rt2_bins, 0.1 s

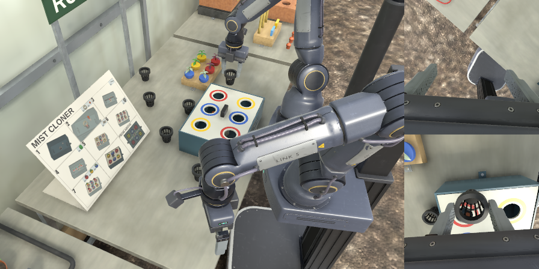R 323 -375 194, 0 0 -100, -96 27 0, 53. L 320 400 325, 0 0 -100, 35 -94 0, 110. Base. Camera 312 792 1025, 7 -69 -72, -99 -13 3

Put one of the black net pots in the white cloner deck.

0 136 139 125 128 128 128 139 128 128 128 128 128 128 0 128 128 128
